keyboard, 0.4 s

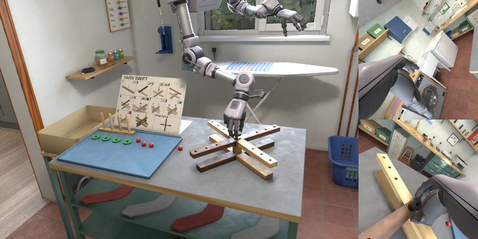R 210 570 1101, 0 100 1, -58 0 -81, 41, tips 15 19 124, 23 74 125, 5 75 125, -11 40 66, -27 37 59. L 617 255 1662, 35 91 -23, -38 36 85, 96, tips 15 12 123, 26 -105 124, 5 -106 125, -16 -106 122, -40 -102 103. Base. Camera 691, -3 41 91, 100 7 0

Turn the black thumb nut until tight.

R> w1 q43
